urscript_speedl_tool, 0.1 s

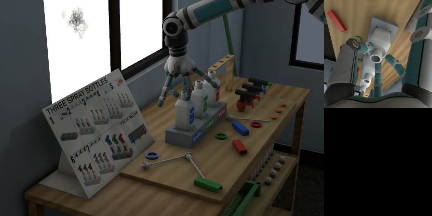R 79 683 1702, 14 99 3, -43 4 90, 38, tips 0 -28 147, 107 -35 134, 16 22 146, -16 22 147, -108 -35 133. Base. Camera 882, 0 40 92, 100 -1 0

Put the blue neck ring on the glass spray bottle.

speedl(in_tool([-0.013, -0.001, -0.069, 0.00, 0.00, 0.00]), a=5)
rq_move(182)
set_thumb([0.000, 0.000, 0.000])
set_index([0.000, 0.000, 0.000])
set_middle([0.000, 0.000, 0.000])
set_ring([0.000, 0.000, 0.000])
set_little([-0.008, -0.004, -0.009])
set_base([0.000, 0.000, 0.00])
